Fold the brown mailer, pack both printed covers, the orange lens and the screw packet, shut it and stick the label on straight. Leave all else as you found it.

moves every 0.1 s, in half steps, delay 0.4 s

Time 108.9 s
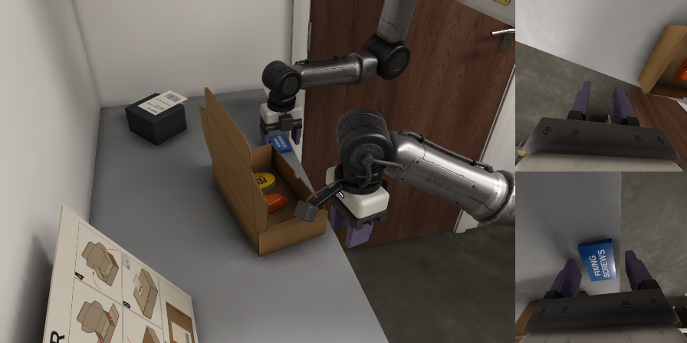C538 R514668493500600500596500528071e585626534 L537634380500600500459500591034e614617379

R500500500500500500460
R500500500500500500460
R500500500500500500460
R500500500500500500460
R500500500500500500490
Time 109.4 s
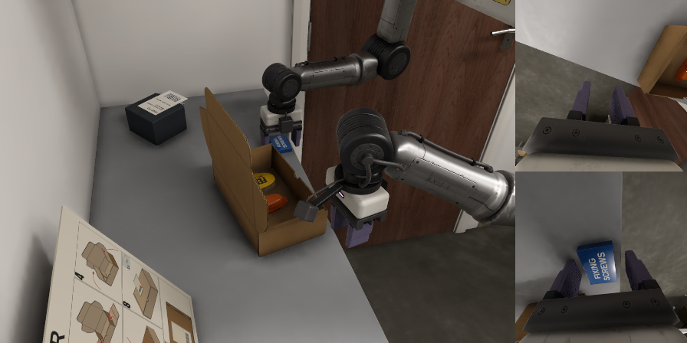C538 R514669493500600500596500528068e585626534 L537634380500600500459500591034e614617379

R500500500500500500490
R500500500500500500490
hold
hold
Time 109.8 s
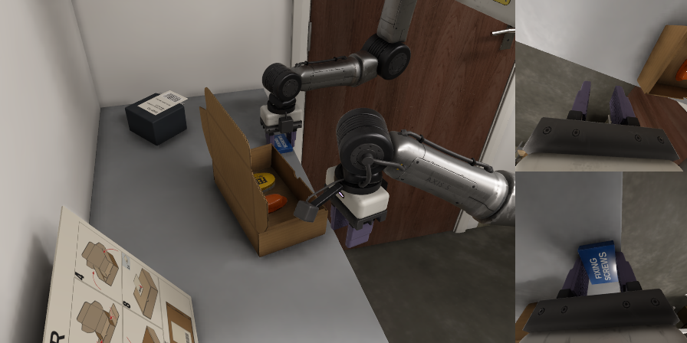C538 R514669493500600500596500528044e585626534 L537634380500600500459500591034e614617379

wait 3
R500472500e495500508
R500440500
R493416497500496500500
R484406489500488500500
R462414472500474500500
R440430460502458499500
R428444448502450499500
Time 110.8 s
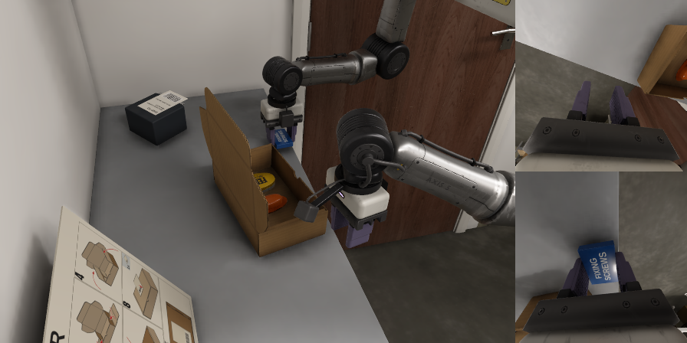C538 R514663493500600500596500528044e584626535 L537634380500600500459500591034e614617379

R426452442500446500500e389468484
R442462437500444500500e402466486
R461472433497444499500
R491490421497442499500
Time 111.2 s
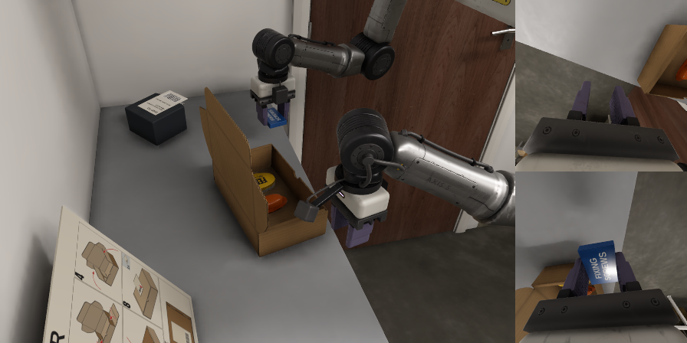C538 R506645488500600500589500546044e571624531 L537634380500600500459500591034e614617379

R516504412500442500500
R535516408500444500500
R544520407498446501500
R546522408498446501500
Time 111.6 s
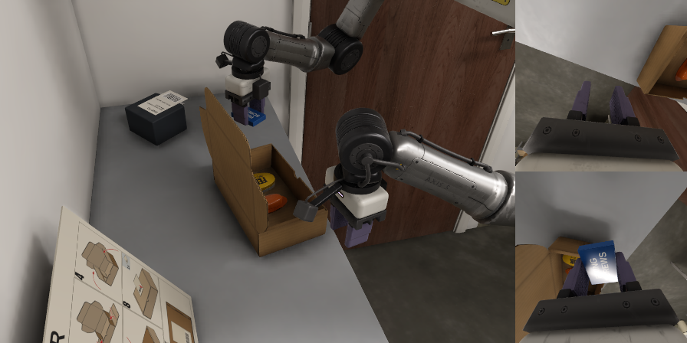C538 R494636474500600500562500578044e550617527 L537634380500600500459500591034e614617379

R546522408500446500500
R543520405499446498500
R541520406499446498500
R531514410498450501500
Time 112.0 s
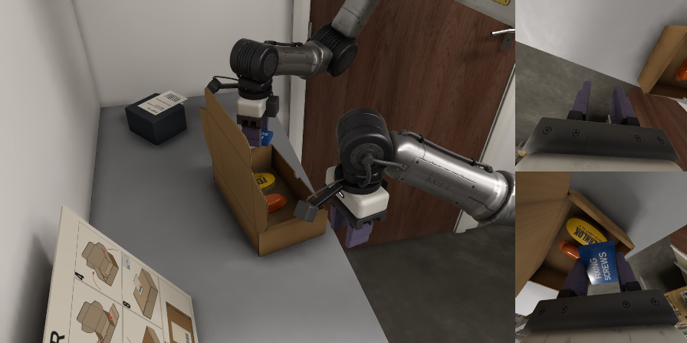C538 R500639454500600500523500597044e546615518 L537634380500600500459500591034e614617379

R519512417498456501500
R503520440500470500500
R491528466500484500500
R492520486
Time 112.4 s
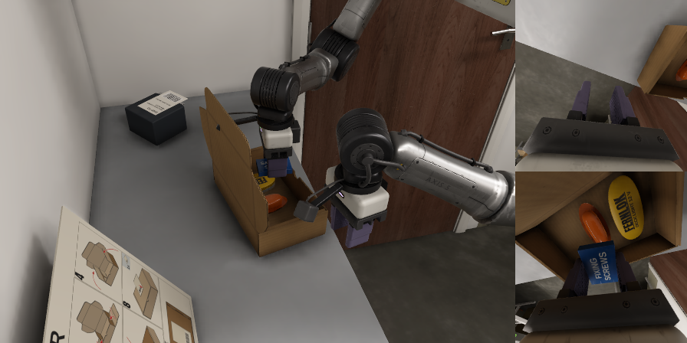C538 R509644434500600501482500598044e545612506 L537634380500600500459500591034e614617379

hold
hold
R498500501500500500500
R498504501
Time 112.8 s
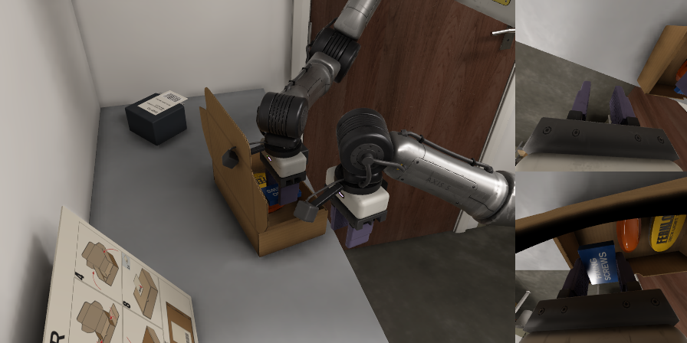C538 R511648420500600501459499591044e543607495 L537634380500600500459500591034e614617379

R494518499
R493536497
R495550496
R497558499
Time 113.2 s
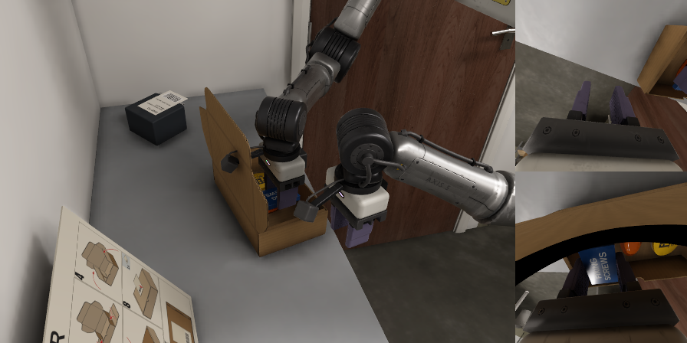C538 R510649420500600500458500591044e543607494 L537634380500600500459500591034e614617379

R500554500
R501544502
R500532500
R500524500500500500510
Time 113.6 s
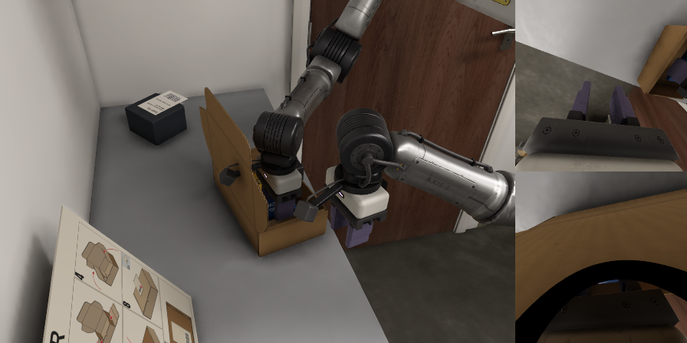C538 R509658419500600501458500591044e544606493 L537634380500600500459500591034e614617379

R500514500500500500508
hold
hold
hold
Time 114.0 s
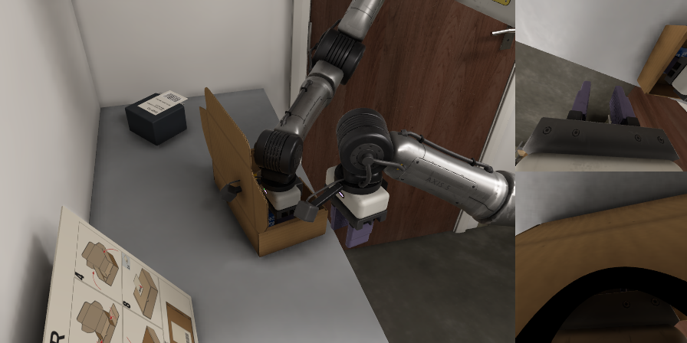C538 R509667419500600500458500591044e545607491 L537634380500600500459500591034e614617379

hold
hold
hold
R500470500e491500512 L494494506502510503500e500490481
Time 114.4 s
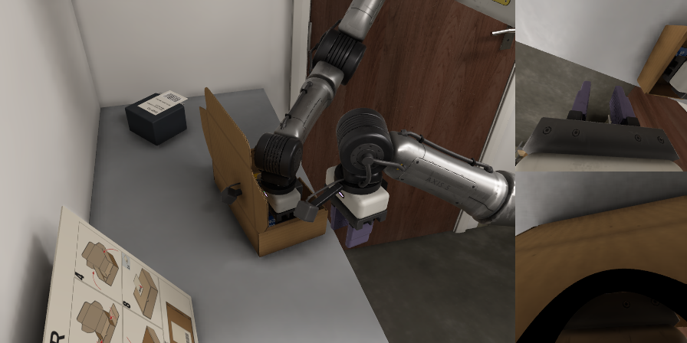C538 R509668419500600500458500591052e545606491 L537634380500600500459500591034e614617379

R503438501e487500520 L487486510504522507500e500480462
R503414501 L482476513505534511500e496472448
R501404506500498500480 L477472519507542515500e493462439
R492414533497494499500 L475470525507548515500e489452429
R481432561496486500500 L474466526508550516500e485446430
R474456584494480501500 L475468527509552515500e484460451
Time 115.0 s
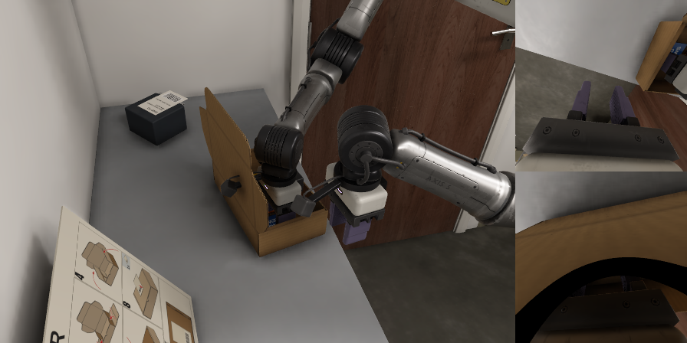C538 R509662419500600500458500591052e544607493 L536633382497600501466498594034e614615375

R472470595494478501500 L474470526509552515500
R471478601494478501500 L470472523511552517500
R468476600492478503500 L465474519511552517500
R469476599492476503500 L461478513508552516500
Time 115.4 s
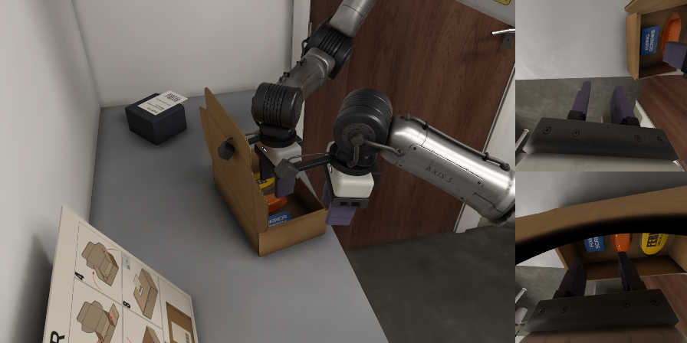C538 R508643426499600498454502589051e540607502 L530626386487599508501492600034e611605361

R470478596494478501500 L456482508508552516500
R473480582496482500500 L449490501508552516500
R481484564496484500500 L442496494508552516500
R489492535 L442498489508548516500
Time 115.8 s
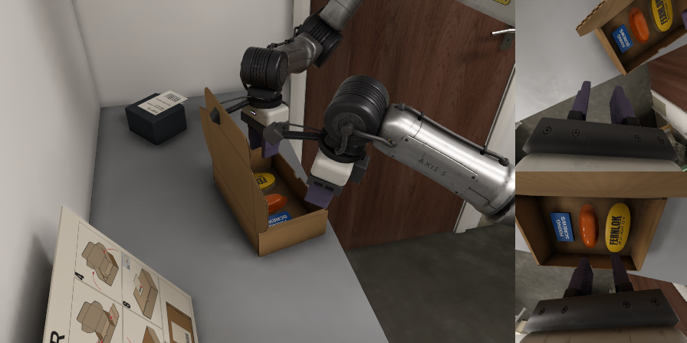C538 R502637447498600492439505579032e536609523 L524620391481596522540487591034e606600357

L443500488507544515500
L455502488505536511500
R499500498500500500500 L467500492504526510500
L485500498503514505500
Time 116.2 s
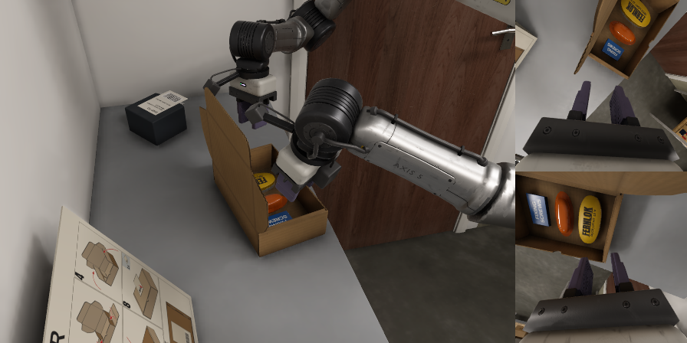C538 R496633465499599487428508569032e535607541 L513618392481592535574490567034e598596356

hold
hold
L500500500
hold
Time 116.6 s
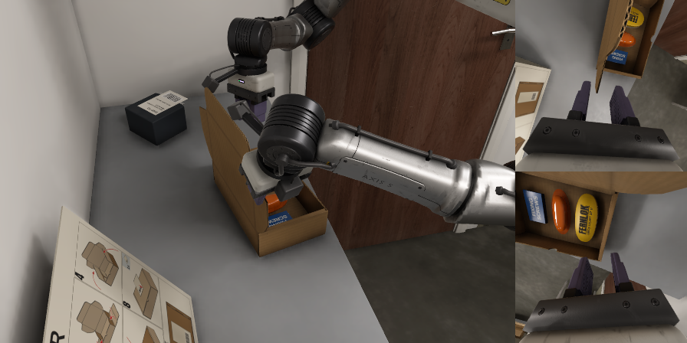C538 R496633467499599487427508568032e534606542 L503618390484588544590495543034e589593357

R498496501497496499500
R492488503496486500500e497498502
R484476508493476500500e498498501
R479468508488466500500e497498499
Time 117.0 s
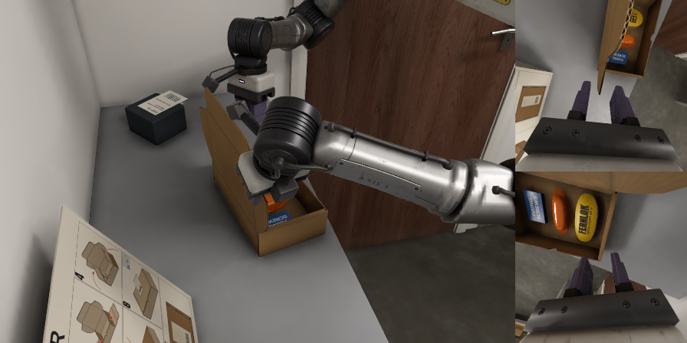C538 R496633467499599487427508568032e534606542 L502618390484588545591495542034e589593358

R476462510486460504500e498498501
R475462513486458504500e497498502
R478466514487462506500e498498501
R483474511489472505500e498500501
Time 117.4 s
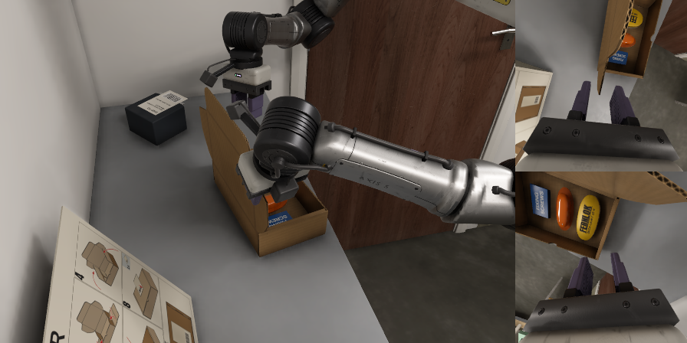C538 R493629468501598482419511558032e534606543 L502618390484588545591495542034e589593358

R491484505494484501500
R497494502498494501500
hold
hold
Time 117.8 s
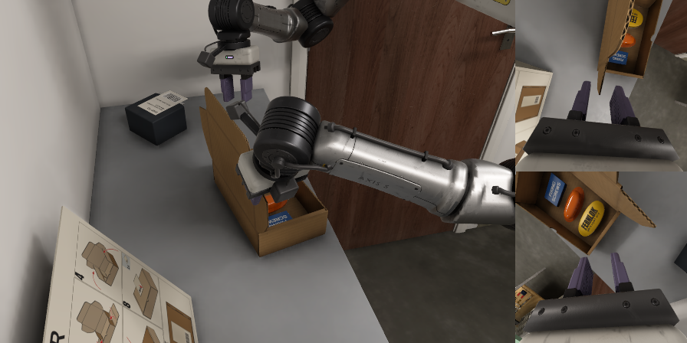C538 R488621470504596473406513530032e533606543 L502618390484588545591495542034e589593358

hold
R495498503498494501500
R485494507494486501500e486484516
R474490511492476503500e474470526
R467488511489466505500e470468521
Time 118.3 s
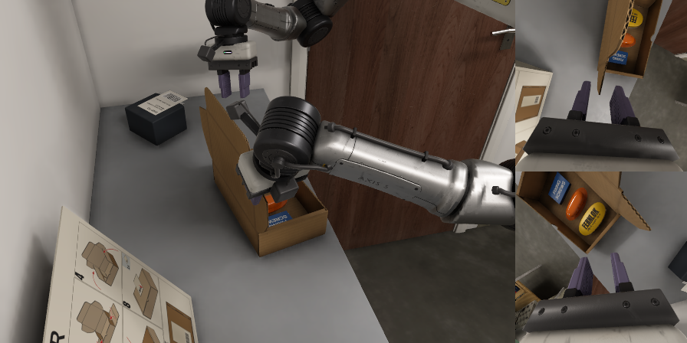C538 R488620471505596471404513525032e533605543 L502618390484588545591495542034e589593358

R457492496486458504500
R451496478483452503500
R449498468482450504500
R451500467483454506500
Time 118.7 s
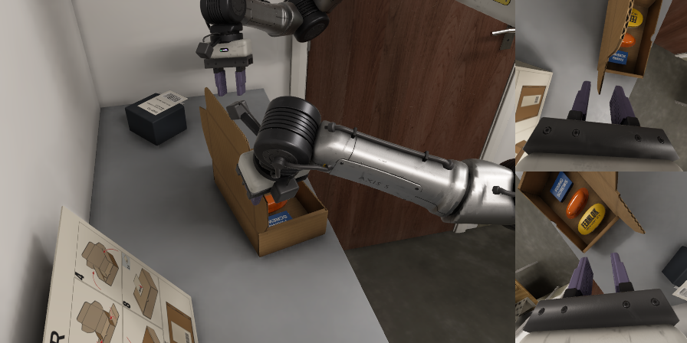C538 R485619472507595469402512515032e530602546 L502618390484588545591495542034e589593358

R462502472487464506500
R473502479492474503500
R486500490496486500500
R495498496498496501500
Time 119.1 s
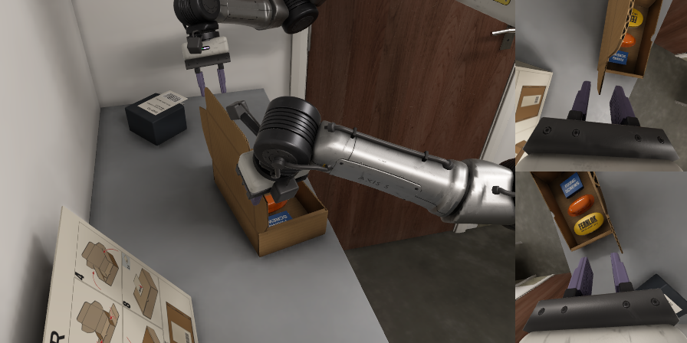C538 R474617469517591461403509479032e522596543 L502618390484588545591495542034e589593358

R500500500
hold
R502502499 L500502500
R502512496 L497512507
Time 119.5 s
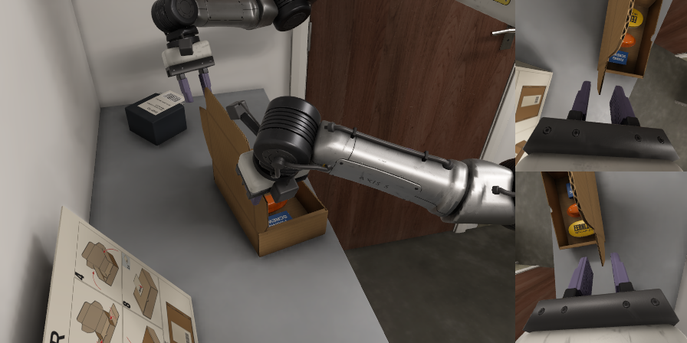C538 R468618464524588459409505458032e518592536 L502618390484588545591495542034e589593358

R505524492 L494522513498502501500
R507530489 L493528516
R508530486 L495530515
R508528486 L495530515
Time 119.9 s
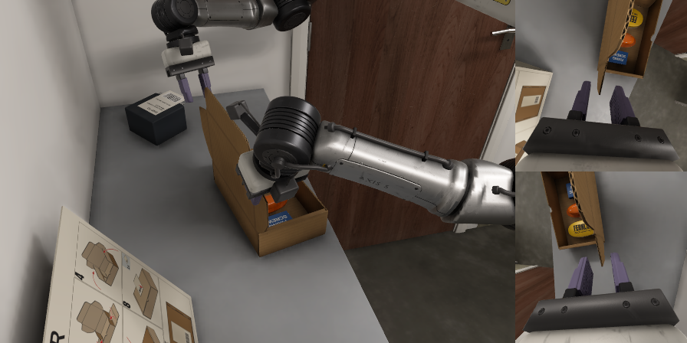C538 R468618464523588459409504458032e518592536 L502618390484588545591495542034e589593358

R507524489 L497526514
R503514493 L498516508
R501506497
hold
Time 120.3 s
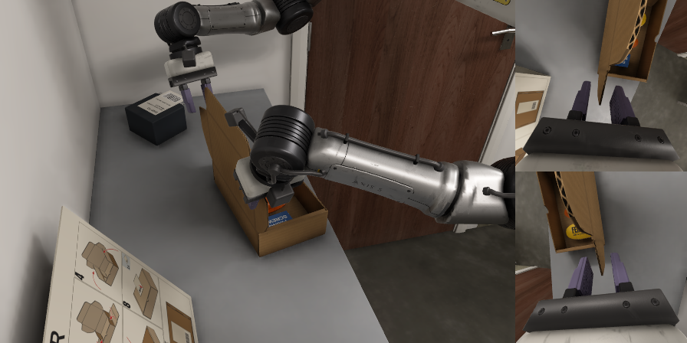C538 R469624462523588459409504459032e519594534 L501623393484588544591496541034e588595360

R500500500498500501468 L498498501500500500466
hold
R499500503500500500500 L500500500
hold
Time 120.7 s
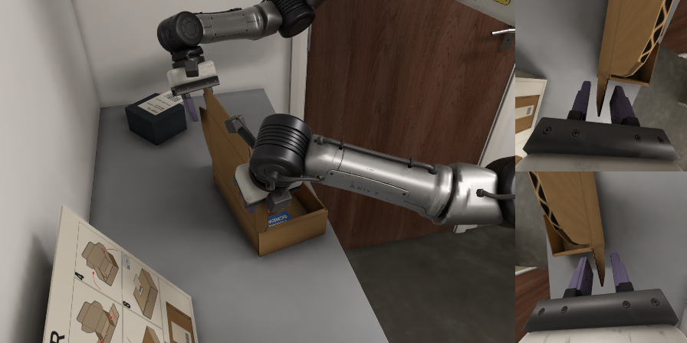C538 R470627460523588459409504459032e520595533 L500627395484588544591496541034e588596362

R500498500
hold
hold
hold
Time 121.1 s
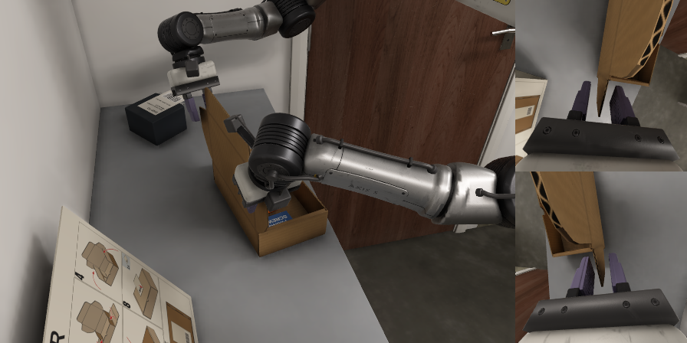C538 R470627460523588458409504459022e520595534 L500627395484588544591496541032e588596362

R500500500
hold
hold
hold
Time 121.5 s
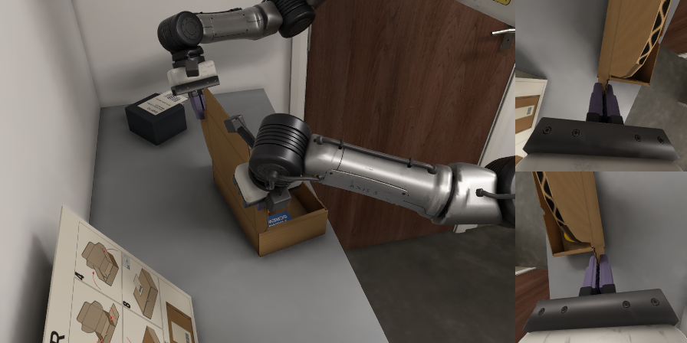C538 R470627460523588459409504458002e520595534 L500627395484588544591496541003e588596362

R503500501500512500500 L503500501500488500500
R506500501500524500500 L504498502500476500500
R508500502501530502500 L508500505500468500500
R508500502503534501500 L508500505500464500500
R508500502502536499500 L506498506500464500500
R508500502501538502500 L506498506498464501500
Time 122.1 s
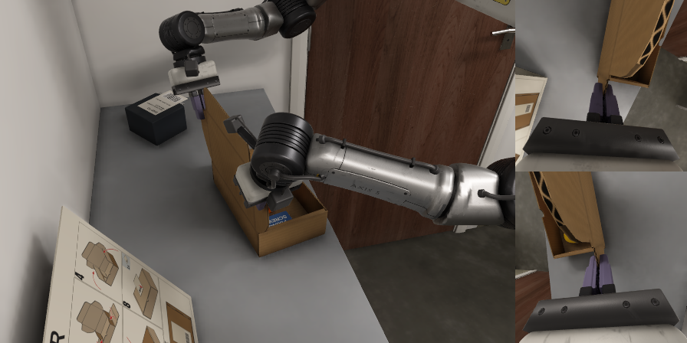C538 R471627460520588457407504464002e521595534 L500627395481588543588496547002e589596362

R510500501501538502500 L504498507498462501500
R510500501502536499500 L507500507500462500500
R509500499502536499500 L505500509500464500500
R508500497501538502500 L504500507499464503500
